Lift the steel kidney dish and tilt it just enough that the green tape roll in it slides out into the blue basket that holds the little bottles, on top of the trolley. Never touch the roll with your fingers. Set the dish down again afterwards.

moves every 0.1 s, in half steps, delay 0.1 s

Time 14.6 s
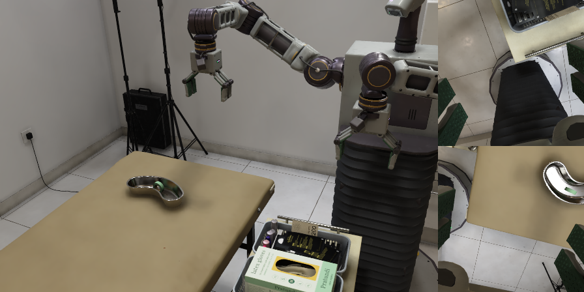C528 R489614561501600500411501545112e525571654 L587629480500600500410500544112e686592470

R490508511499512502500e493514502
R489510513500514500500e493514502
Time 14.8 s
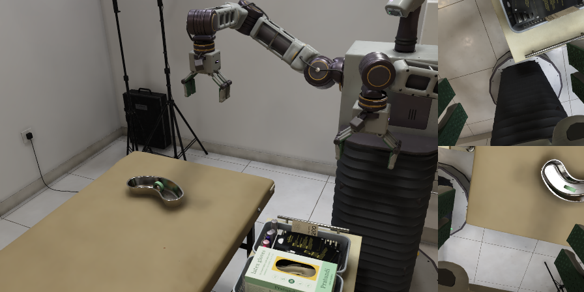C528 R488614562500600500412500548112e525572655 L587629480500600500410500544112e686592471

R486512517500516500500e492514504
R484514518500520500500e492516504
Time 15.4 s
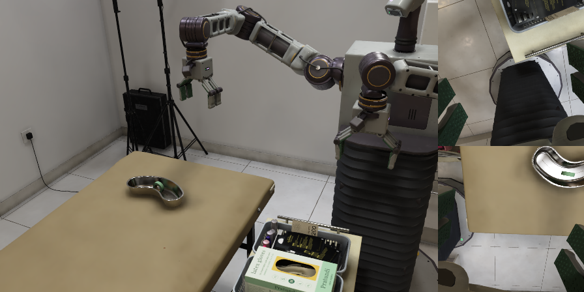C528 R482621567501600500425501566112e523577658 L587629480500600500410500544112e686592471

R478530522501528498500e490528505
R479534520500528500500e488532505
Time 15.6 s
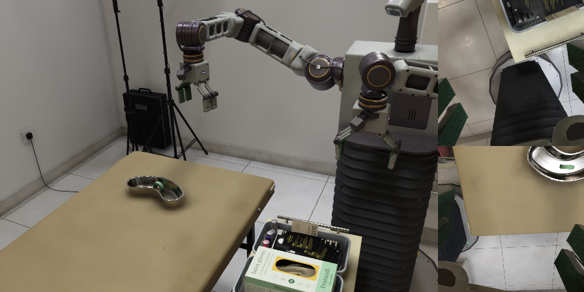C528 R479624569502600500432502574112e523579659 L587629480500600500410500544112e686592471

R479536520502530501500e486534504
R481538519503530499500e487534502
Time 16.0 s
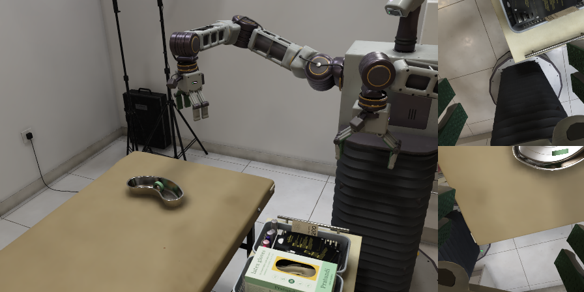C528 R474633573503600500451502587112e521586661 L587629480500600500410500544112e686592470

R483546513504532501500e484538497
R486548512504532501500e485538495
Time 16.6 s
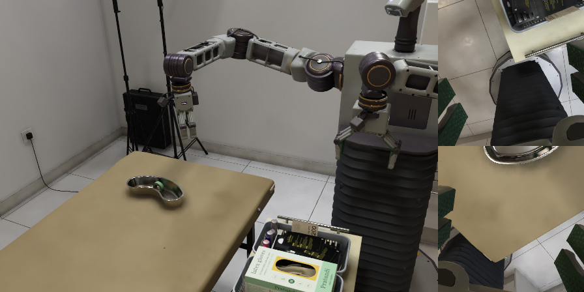C528 R469650576504600504485497599112e518597661 L587629481500600500410500544112e686592470

R492548498507530504500e482538484
R495546496507530504500e483534482
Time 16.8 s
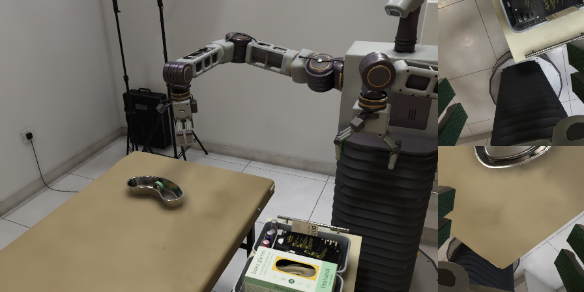C528 R467656575504600506497494600112e517601660 L587629480500600500410500544112e686592470

R496546494507530504500e483530480
R497546491507528504500e482532477
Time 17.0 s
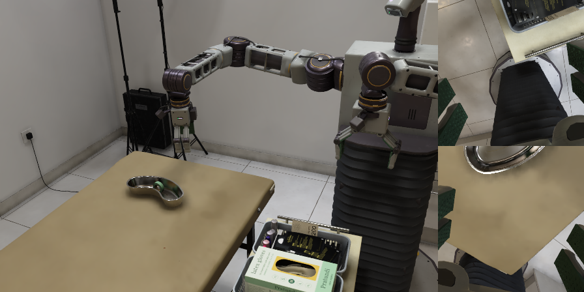C528 R466661575503600508508492599112e515604659 L587629481500600500410500544112e686592470

R497542489508526507500e483526475
R498538487508526509500e484524478
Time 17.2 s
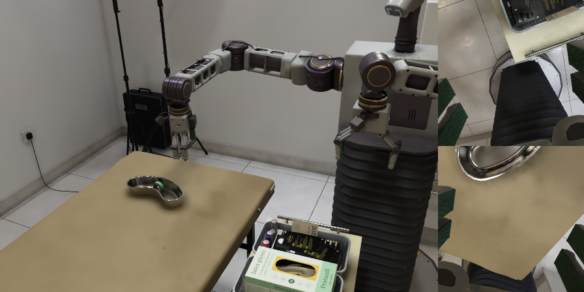C528 R466667573503599511519489598112e513607657 L587629480500600500410500544112e686592470

R500536487508526509500e485522476
R498532487507524511500e483520475
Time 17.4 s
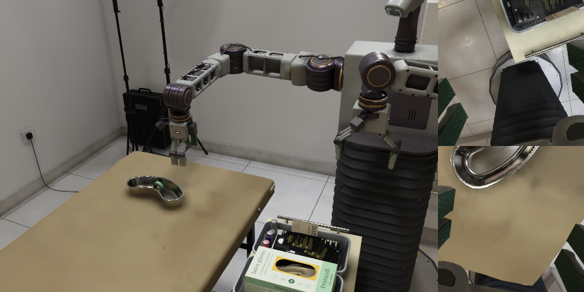C528 R465671572501599514529487595112e512610655 L587629480500600500410500544112e686592470

R499530485507522511500e485514474
R497526484506522513500e484512472
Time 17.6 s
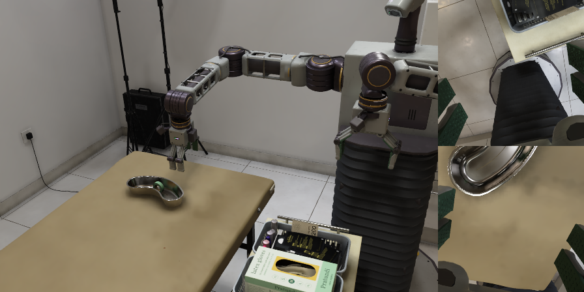C528 R465674571499599516536485592112e511612652 L587629480500600500410500544112e686592471

R497524484506520513500e486512472
R496520486506518514500e487510475
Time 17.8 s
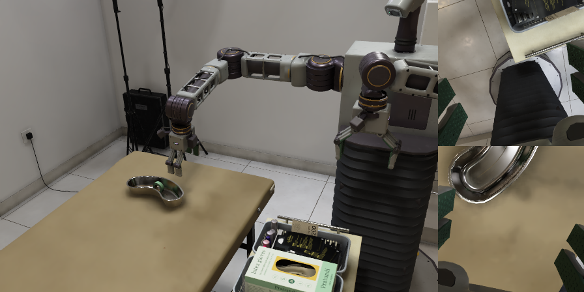C528 R464678568496598520546485587112e509613650 L587629480500600500410500544112e686592471

R496518486504518514500e489508475
R495514488504518514500
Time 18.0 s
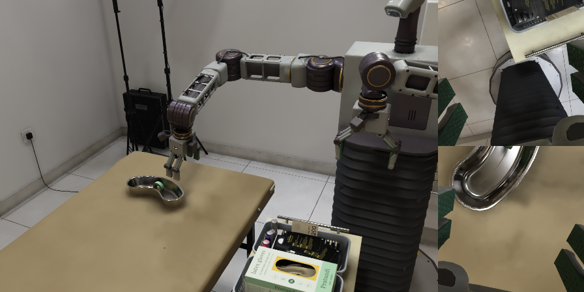C528 R463681567492597522553485584112e508614647 L587629480500600500410500544112e686592471

R495512488504516514500
R495508488504516514500
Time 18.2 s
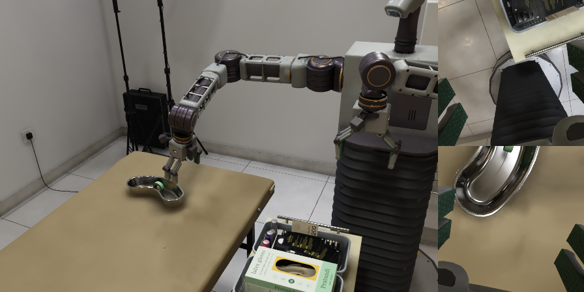C528 R463683565489596524559487580112e507615645 L587629481500600500410500544112e686592471

R495506490504514514500
R494504492502512513500e492500479
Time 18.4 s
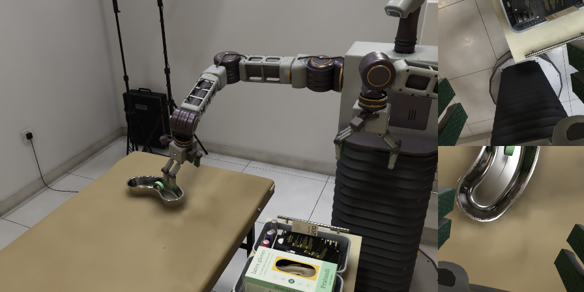C528 R462684564486595527564489576112e506615643 L587629480500600500410500544112e686592471

R494502492502512513500e494500481
R494500492502512513500e492502480
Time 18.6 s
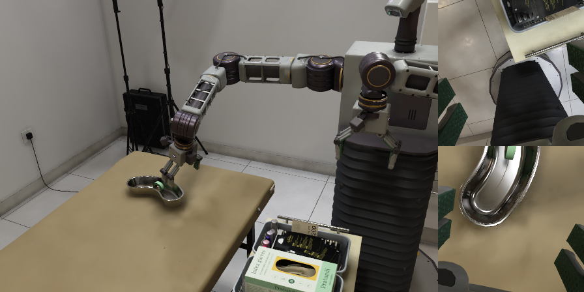C528 R461685563483595528567490573112e506615642 L587629480500600500410500544112e686592471

R494502494503510511500e493504483
R494498494501508511500e492502485
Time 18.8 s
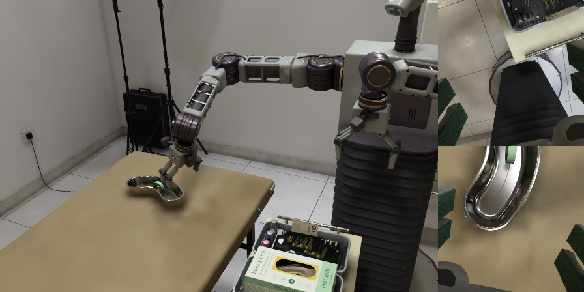C528 R460685562479593530572494569112e505615640 L587629481500600500410500544112e686592470

R496498494501506511500e495490484 Le495500503
R497496497499506508500
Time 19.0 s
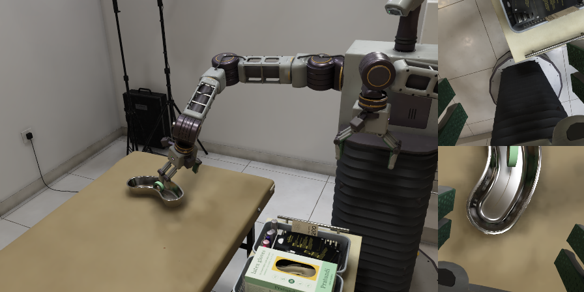C528 R459686561477592531573495568112e505615639 L587629480500600500410500544112e686591470

R497496497499506508500
R497496497501506509500
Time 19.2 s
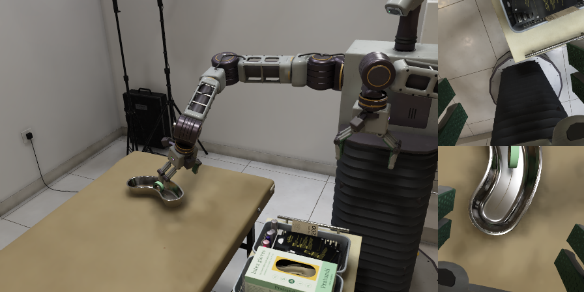C528 R459685561475592531575498566112e504615638 L587629481500600500410500544112e686591470

hold
R502496501
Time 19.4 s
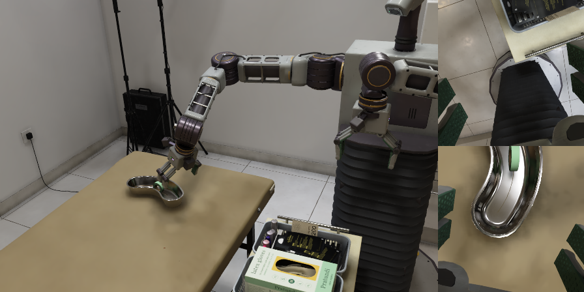C528 R458685560473591532576500565112e504614637 L587629480500600500410500544112e686591470

hold
R502496501
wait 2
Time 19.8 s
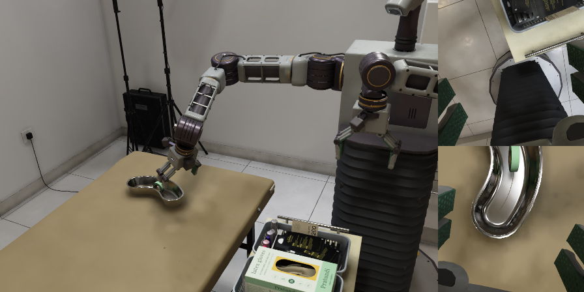C528 R458685560473591532576500565112e504614637 L587629481500600500410500544112e686591470

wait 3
R503492503
hold
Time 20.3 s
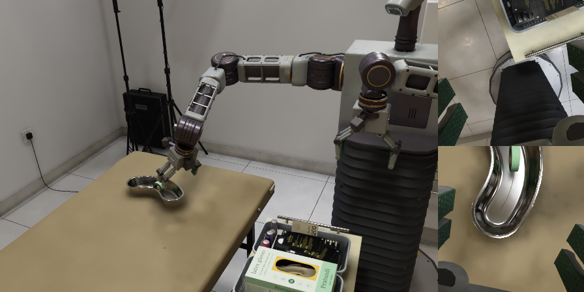C528 R458685560473591532576500565112e504614637 L587629480500600500410500544112e686591470

R504494501
hold
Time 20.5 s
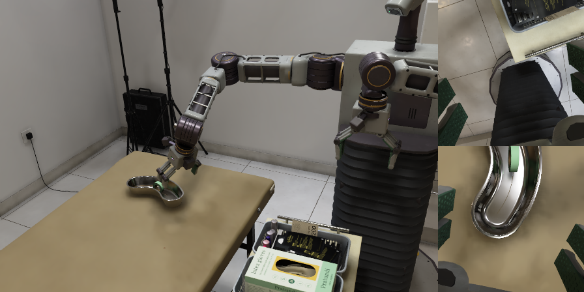C528 R458685561473591532576500565112e504614637 L587629481500600500410500544112e686591470

hold
R492500510
R482508522
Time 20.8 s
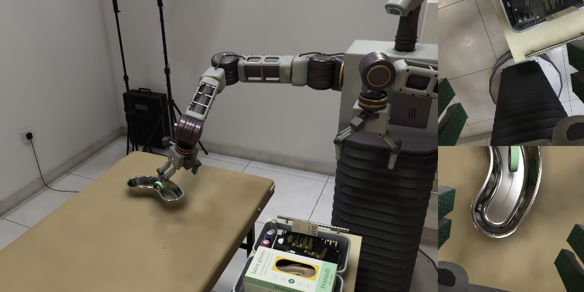C528 R458685561473591532576500565112e504614637 L587629480500600500410500544112e686591470

R470526534
R462540540
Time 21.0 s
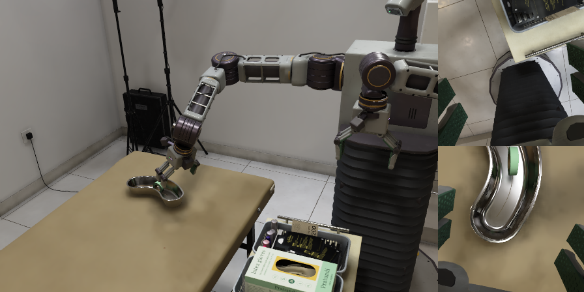C528 R456686562473591532576499565112e504614638 L587629480500600500410500544112e686591470

R462550538
R471554533499498502500
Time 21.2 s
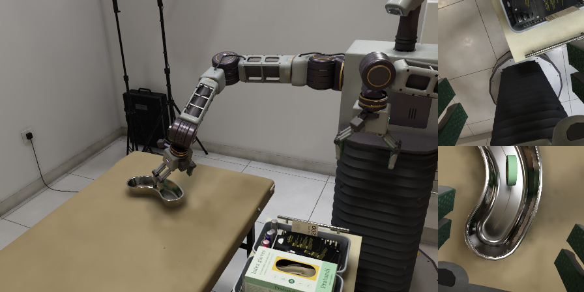C528 R453689566473591533576499564112e505615639 L587629480500600500410500544112e686591470

R479550525
R486542517
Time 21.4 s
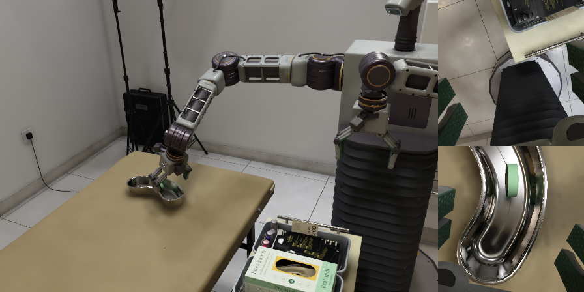C528 R448697570473591532576499565112e505615640 L587629481500600500410500544112e686591470

R492532510
R498526508
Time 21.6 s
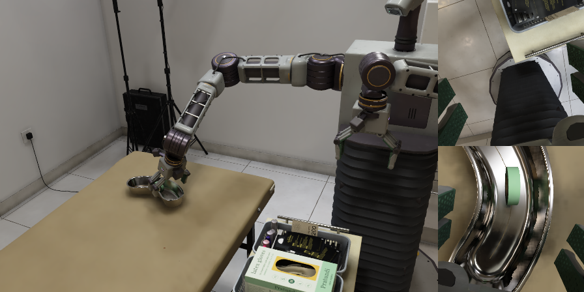C528 R446701572473591532576500565112e505616639 L587629480500600500410500544112e686591470

R498518506
R501510504
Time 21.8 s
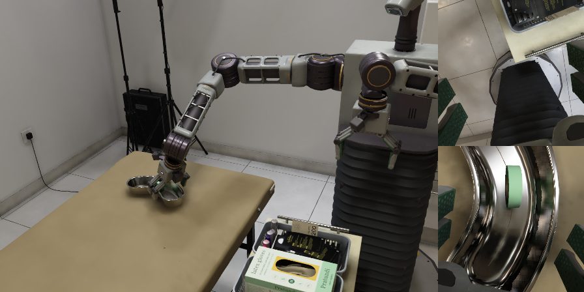C528 R445706573473591532576500565112e505616638 L587629480500600500410500544112e686591470

hold
hold
